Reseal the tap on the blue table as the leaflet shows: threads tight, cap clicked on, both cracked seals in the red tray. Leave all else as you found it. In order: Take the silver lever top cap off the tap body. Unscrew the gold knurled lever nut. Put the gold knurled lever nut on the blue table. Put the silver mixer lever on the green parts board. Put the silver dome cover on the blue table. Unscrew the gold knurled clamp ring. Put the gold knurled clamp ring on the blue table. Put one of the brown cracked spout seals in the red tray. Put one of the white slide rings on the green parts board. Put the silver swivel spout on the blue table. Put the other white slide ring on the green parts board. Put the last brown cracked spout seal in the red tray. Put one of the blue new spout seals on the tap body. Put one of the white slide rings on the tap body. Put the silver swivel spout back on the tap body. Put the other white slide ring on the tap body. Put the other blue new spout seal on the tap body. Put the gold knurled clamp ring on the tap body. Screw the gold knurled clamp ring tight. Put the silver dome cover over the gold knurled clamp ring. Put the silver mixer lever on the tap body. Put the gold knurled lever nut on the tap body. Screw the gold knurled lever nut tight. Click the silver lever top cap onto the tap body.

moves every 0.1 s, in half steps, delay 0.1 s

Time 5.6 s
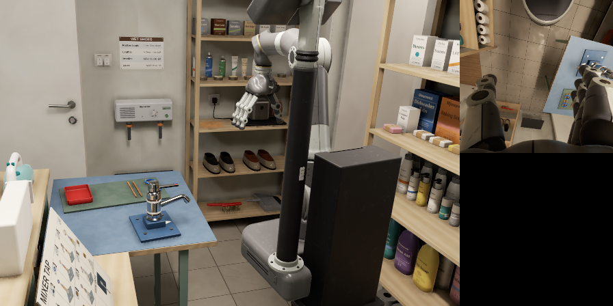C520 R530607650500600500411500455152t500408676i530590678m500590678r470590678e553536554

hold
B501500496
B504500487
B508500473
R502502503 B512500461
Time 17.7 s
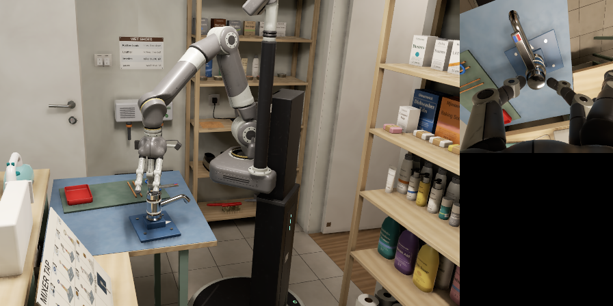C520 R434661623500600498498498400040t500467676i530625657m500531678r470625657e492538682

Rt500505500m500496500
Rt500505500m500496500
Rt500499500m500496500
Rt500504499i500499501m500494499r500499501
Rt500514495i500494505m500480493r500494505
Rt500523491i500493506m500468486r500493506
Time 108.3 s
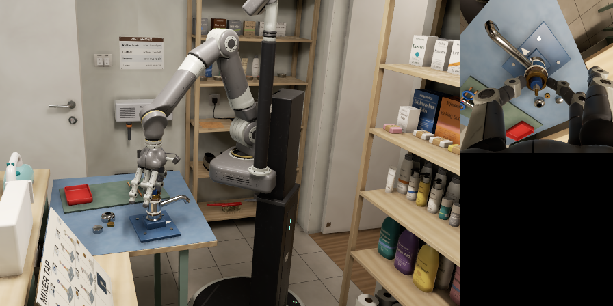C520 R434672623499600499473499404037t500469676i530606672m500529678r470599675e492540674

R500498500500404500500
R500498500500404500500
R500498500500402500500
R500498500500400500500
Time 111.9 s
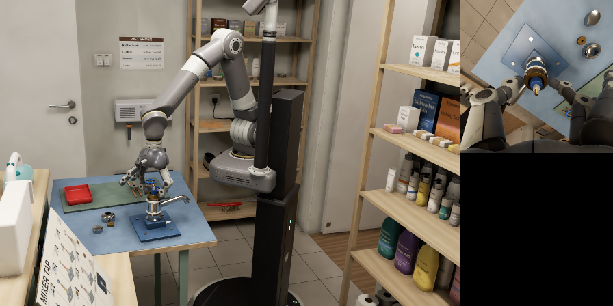C520 R434672623499600501417498556047t500464676i530624657m500534678r470623658e497540668

R500500500500602500500
R500500500500602500500e512504480
R500500500500602500500
R500500500500600500500
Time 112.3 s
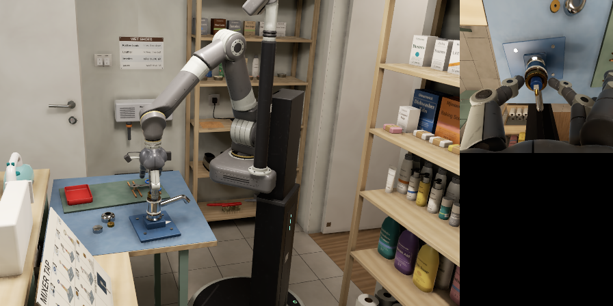C520 R434672623500600501483499598047t500464676i530624657m500534678r470623658e498540664

R499500503500600500500t500504500m500495500
R500500500500602500500t500505500
R502500499500598500500m500494500
R500500500500560500500t500505500m500494500
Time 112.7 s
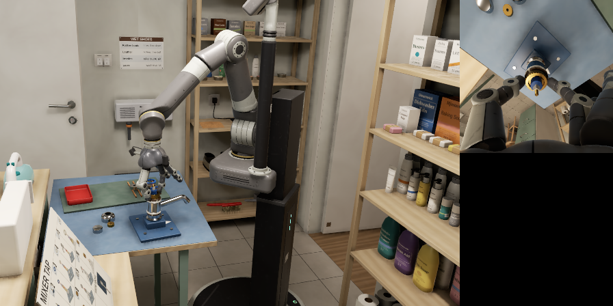C520 R434672623501600501558499581041t500467676i530624657m500531678r470623658e500541661

Rt500501500m500496499r500501499
R500500500500498500500t500504499i500496503m500492498r500499501
R500500500500490500500t500506498i500493506m500490497r500494505
R500500500500454500500i500492506r500491507
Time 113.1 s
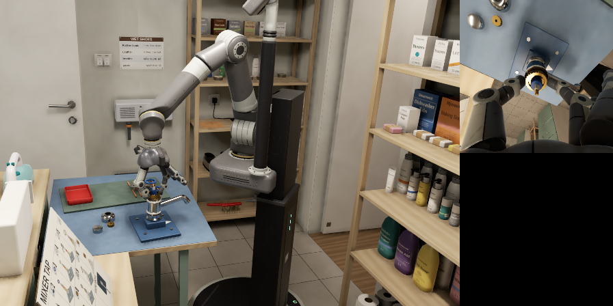C520 R434672623501600501570498571039t500467676i530622658m500530679r470622659e501541660

R500500500500414500500t500507498i500492506m500489497r500491507
R500500500501396502500i500492506r500492506
R500500500501394502500i500492505r500492505
R500498500500396500500i500492505r500492505
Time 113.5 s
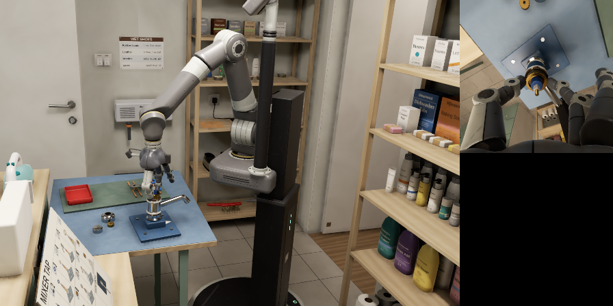C520 R434672623500600502512498599038t500468676i530613666m500530678r470612667e499541662

R500500500499398498500i500492505r500493504
R500500500500398500500i500493504r500493504
R500498500500398500500i500493504r500493504
R500500500500400500500i500493504r500494503
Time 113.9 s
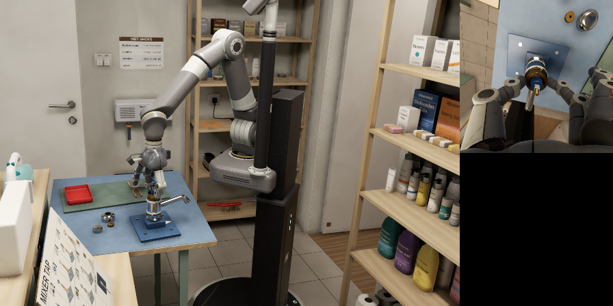C520 R434672623499600501437498577038t500468676i530604671m500530678r470603673e497540666

R498500501500404500500
R500498500500404500500i500494503r500497501e497498506
R500500500500404500500r500497501
R500500500500404500500
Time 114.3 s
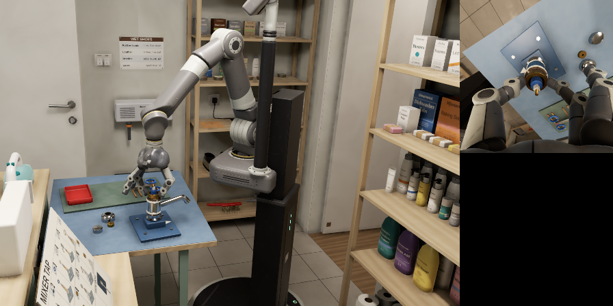C520 R434672623498600500401498512038t500468676i530597675m500530678r470598675e496540668

R498500501500404500500r500497501
R500500500500404500500
R500500500500404500500
R500500500500404500500
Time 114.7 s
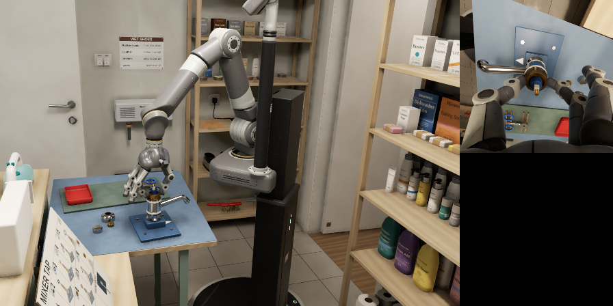C520 R434672623498600499419498441038t500468676i530595676m500530678r470594676e495539671

R500500500502404499500
R500500500502404499500
R498500501499404498500
R498500501499404498500
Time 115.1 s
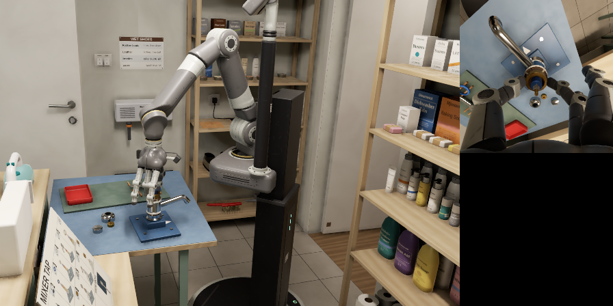C520 R434672623500600499482498402038t500468676i530595676m500530678r470594676e492540673

R500500500500404500500e496502505
R502500499500404500500
R500498500500402500500
R498500501500400500500
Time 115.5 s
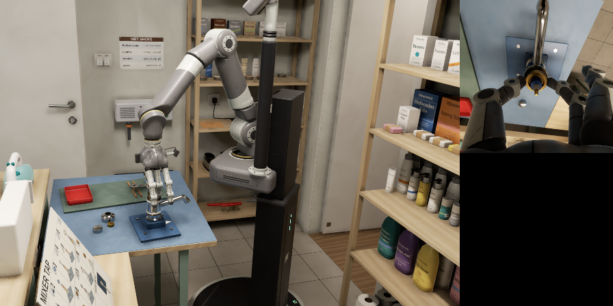C520 R434672623501600499555498416038t500468676i530595676m500530678r470594676e490540675

R500500500498400501500
R502500499500400500500
R500500500500410500500
R500500500500448500500
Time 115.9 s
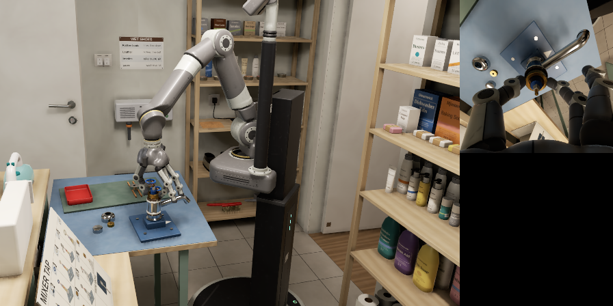C520 R434672623502600500598498479038t500468676i530595676m500530678r470594676e487541678

R500498500500484500500
hold
hold
R500474500
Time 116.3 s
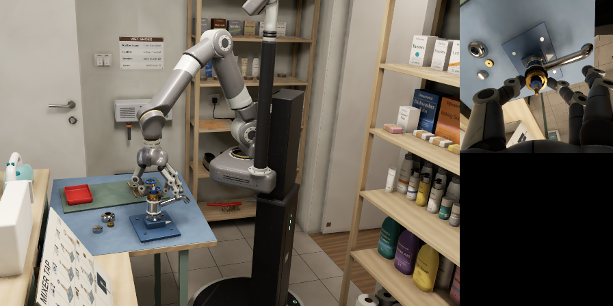C520 R434672622502600500600498494038t500468676i530595676m500530678r470594676e486541678

R500448500
R501434502
R499432503500504500500
R487438505500516500500
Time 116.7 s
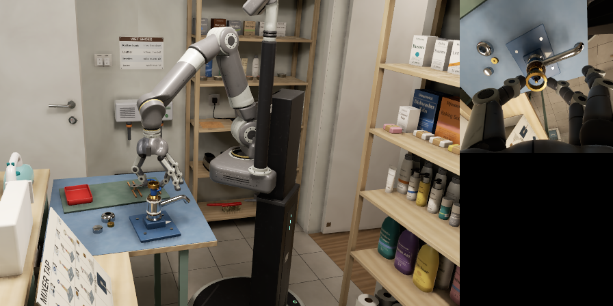C520 R434660623502600500600498493038t500468676i530595676m500530678r470594676e492539681

R473452513502536499500
R453476522502562499500
R436496529500584500500
R432504534500592500500
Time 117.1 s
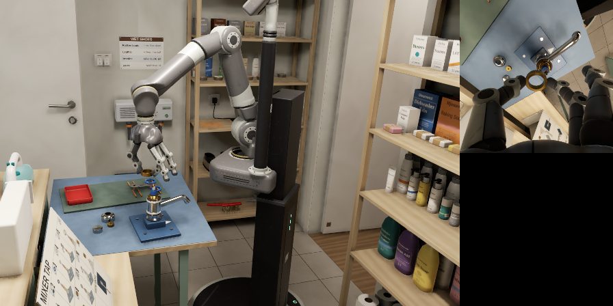C520 R426652626501600499590498457038t500468676i530595676m500530678r470594676e494538682

R432504534500594500500
R434508533501592502500e469512485
R435514532501592502500
R438522528501592502500
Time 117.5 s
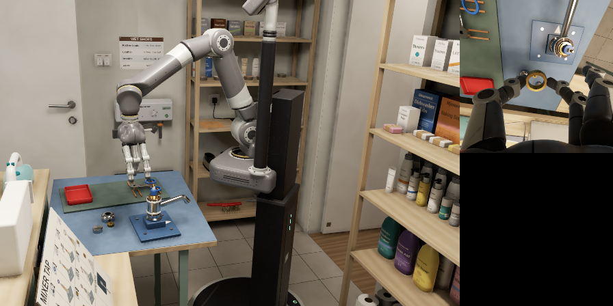C520 R411654634501600499538499408038t500468676i530595676m500530678r470594676e487540680

R439534530501592502500
R439554530500590500500
R439574530500586500500
R444590527501580502500
